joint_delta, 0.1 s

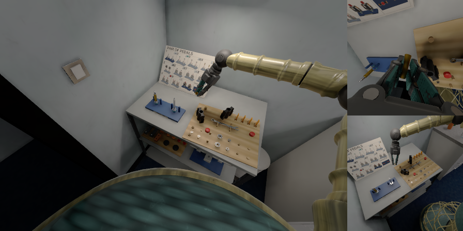R joints 98 30 77 90 116 67 -87, 785 17 158, -13 38 -92, -66 -73 -20, 17. Torso joints 660. Camera 125 18 684, 62 16 -76, 25 -97 0

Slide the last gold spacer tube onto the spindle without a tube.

R456512552495614476548491
